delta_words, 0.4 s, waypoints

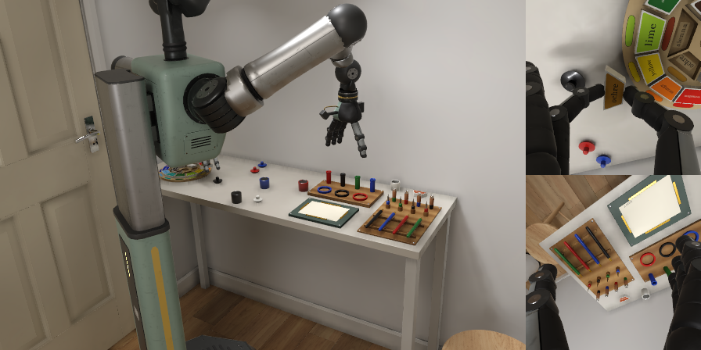R 235 523 1488, 0 100 0, -48 0 88, 126, tips 0 -75 145, 23 74 147, 0 74 147, -23 74 147. L -284 727 1958, 2 100 -3, -43 3 90, 19, tips 0 20 144, 23 -86 142, 0 -16 147, -23 -90 139. Base. Camera 797, -2 38 93, 100 6 0

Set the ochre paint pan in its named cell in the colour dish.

R right 0i500500500m500500500r500500500 L left 55 down 6 away 65 ccw 48 close 15t500494498i500495496m500508497r500498499 B500500500
